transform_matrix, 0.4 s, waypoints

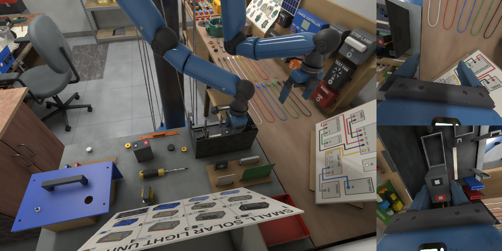R 416 197 100, 0 -1 -100, -100 0 0, 54. L 395 443 231, 0 0 -100, 0 100 0, 94. Base. Camera 861 -78 726, -63 12 -76, 20 98 -1
right matrix: 0.000 -1.000 0.001 0.416 -1.000 0.000 -0.007 0.197 0.007 -0.001 -1.000 0.100; gripper: 0.054
left matrix: -1.000 0.000 -0.001 0.395 0.000 1.000 -0.001 0.443 0.001 -0.001 -1.000 0.231; gripper: 0.094
base: 0.000 0.000 0.000

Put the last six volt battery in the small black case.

right matrix: -0.112 -0.994 0.004 0.415 -0.994 0.112 -0.004 0.182 0.003 -0.005 -1.000 0.178
left matrix: -1.000 0.000 0.000 0.396 0.000 1.000 0.000 0.443 0.000 0.000 -1.000 0.231
